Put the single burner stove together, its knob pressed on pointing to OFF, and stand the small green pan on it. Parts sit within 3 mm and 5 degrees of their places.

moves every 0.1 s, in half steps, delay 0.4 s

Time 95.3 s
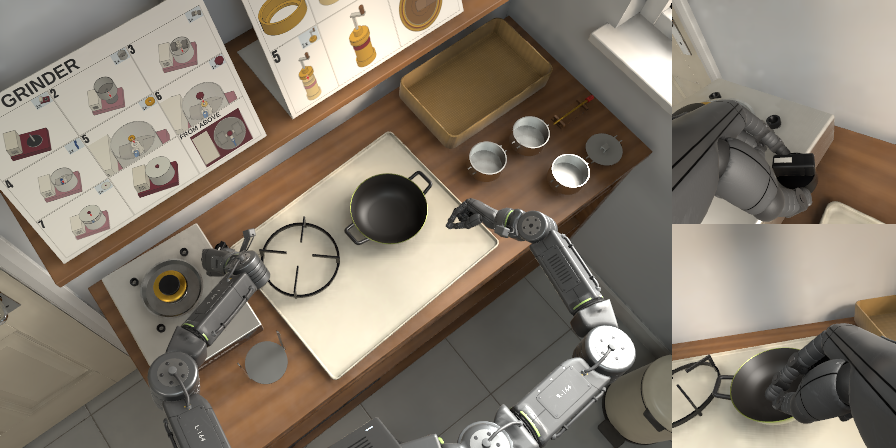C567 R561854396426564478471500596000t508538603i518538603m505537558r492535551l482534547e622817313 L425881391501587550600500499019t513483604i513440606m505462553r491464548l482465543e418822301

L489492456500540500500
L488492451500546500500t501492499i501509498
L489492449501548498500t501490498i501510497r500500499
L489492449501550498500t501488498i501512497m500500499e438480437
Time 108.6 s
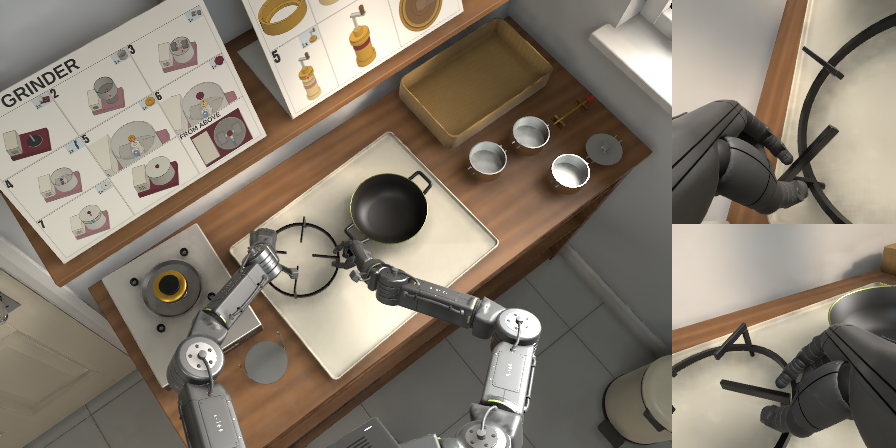C567 R495892391426567507510500599010t512523605i513555605m505537563r492533555l482533550e589846328 L451892395479598502490500401009t513476605i513445606m505463562r492466555l482467550e429817308

hold
R501498498
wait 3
Rt501505499i500498500 Lt500496500i500503500
Rt501507499i500496500 Lt500494500i500506500
Ri500496500 Li500506500
Rt500504500i500495500 Lt500495500i501506500
Rt500503500i501495500 Lt500495500i501506500
Rt500503500i501495500 Lt500495500i501506500
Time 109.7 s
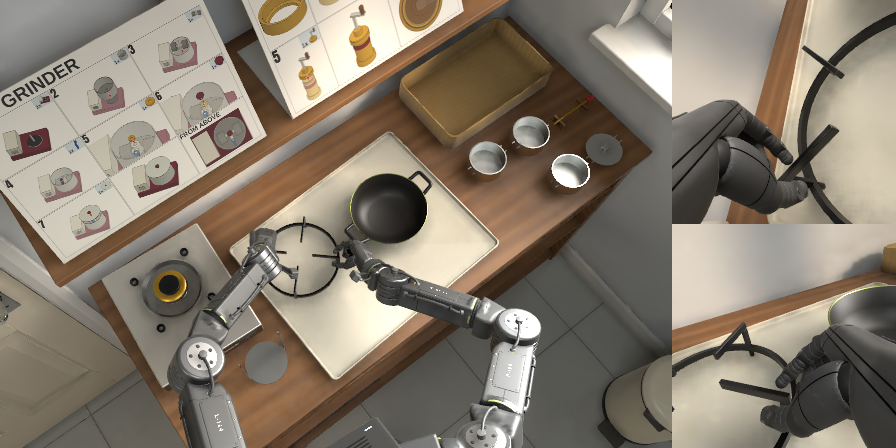C567 R495893391426567508510500599009t512524605i513555605m505537563r492533555l482533550e589846328 L451892395479598503490500401009t513476605i513446606m505463562r492466555l482467550e429817308

Rt500504500i501495500 Lt499494499i500504499
Rt500504500i501495500 Lt500493498i501509497
Rt500504498i500494498m500500499 Lt502483493i503517493m500500498r500500498l500500499
Rt501514494i502485493m500500497r500501498l500500498 Lt504474487i505524487m500500497l501500498
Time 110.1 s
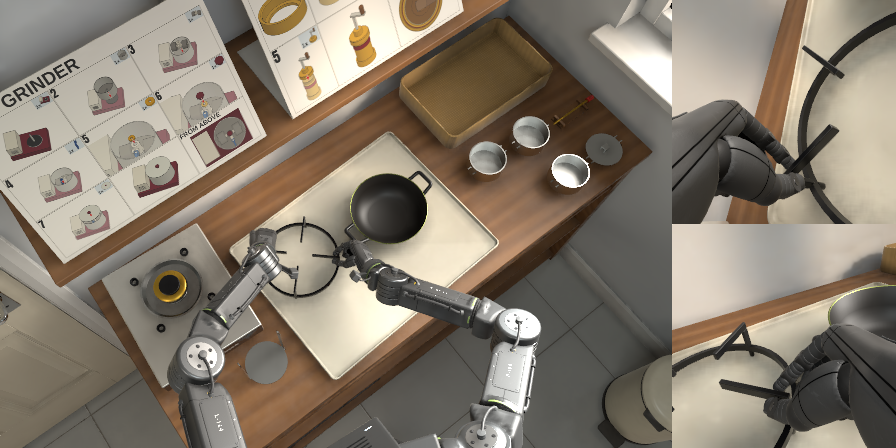C567 R495893391426567508510500599000t513531604i513549605m505537563r492533555l482533550e589846328 L451892395479598503490500401000t513469605i514453606m505464562r492466555l482467550e429817308

Rt503523488i505477487r500500497 Lt504471485i505524486r500500498
Rt503525488i505477487m500500497l501500498 Lm500500497r500500498l501500498
Rt503525488i505477487m500500497r500500498l501501498 Lt503473486r500500498l500500498
R499494497r500500498 L500494496t503474487m500500497r500500498
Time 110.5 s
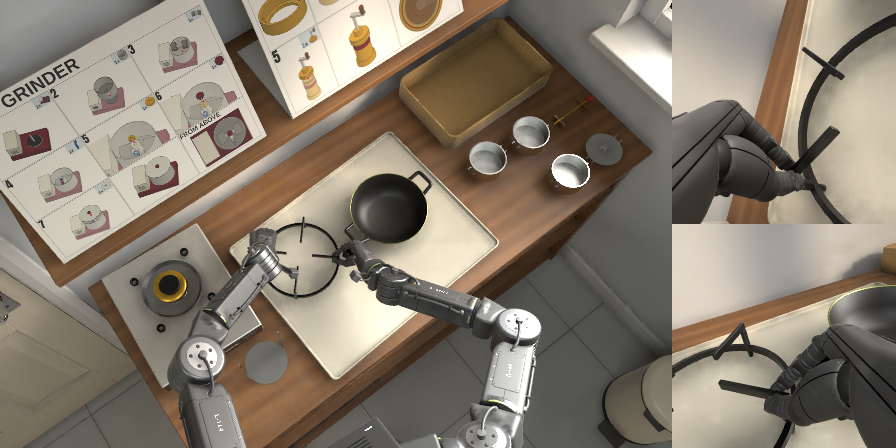C567 R495892391426567508510500599000t513532605i514546606m505537563r492533555l482533550e589846328 L451892395479598503490500401000t513469605i514457605m505463562r492466555l482467549e429817308

R499488497m500500497r500500498l500500498 L500488496i505526486r500500498l500500498
R499472497r500500498l500500498 L500472496
R500452496 L500452496m500500498r500500498l500499498
R500422496m500500498r500500498l500500498 L499422497e489454498
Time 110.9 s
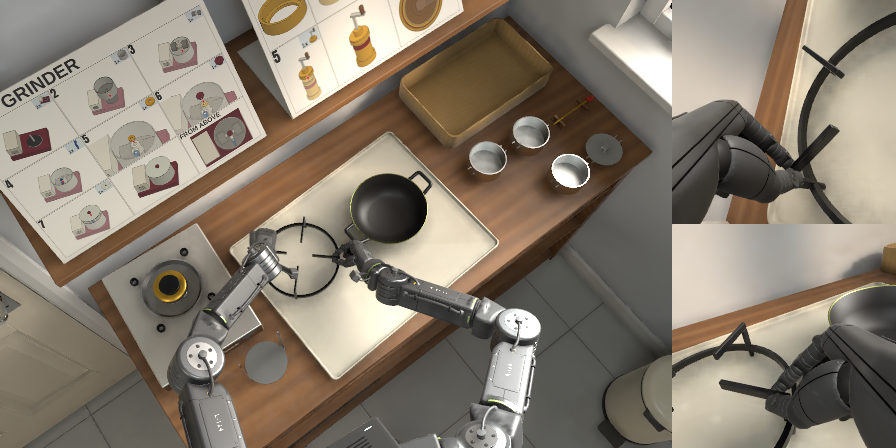C567 R495893391426567508510500599000t513533604i514545605m505537558r492534552l482534547e589846328 L451892395479598503490500401000t513467604i514456606m505463558r492466552l482467547e429817308

R498396492502502501500e514448520 L498394496500502500500e484440495
R487378490 L487376494m500499498r500499498l500499499e477432488
R469378481500502500500m500501498r499501499l500501499 L469376489500504500500e466434479
R437400473500502500500 L436400478498504499500
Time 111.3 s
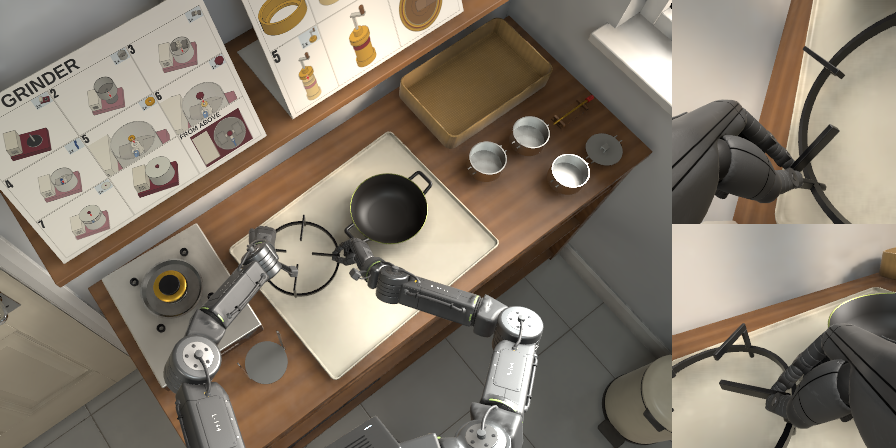C567 R495888391426567508510500599000t513533604i514545605m505537556r492534550l482534545e590845329 L451887395479598503490501401000t513467604i514456606m505463555r492466549l482466544e428815308

R406432462500504500500 L405432468498504499500
R382462455 L381462461498504499500r499499499
R372482453500504500500r500501499e388518526 L371484458500504500500e425498446
R370492452e380516521 L370492456500504500500e431502444
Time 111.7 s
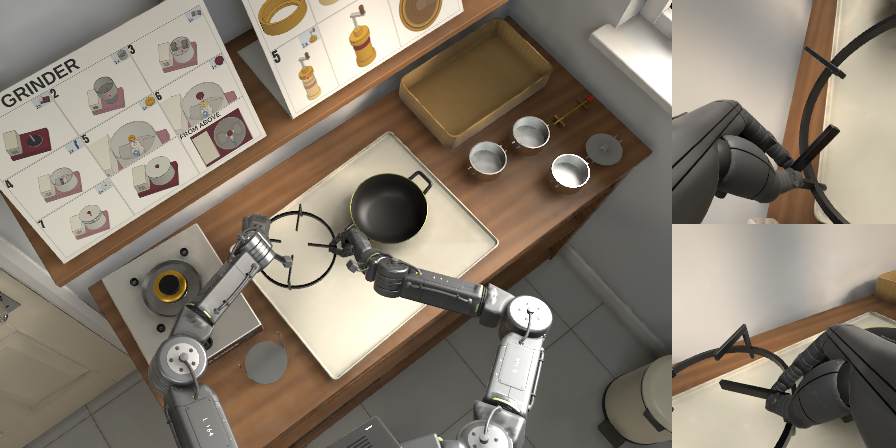C567 R492869389426567509512500599000t513533604i514545605m505538554r492534548l482534543e592836332 L448868395479598503488501401000t513467604i514456606m505462553r492465548l482465543e423804305

R371496450e375514513 L371496458e440506445
R373496451502502501500e371512504 L373496456500502500500e446512446
R373496451502504501500e369508496 L373498456499504502500e452516448
R373496451e367504488 L372498456e457520451
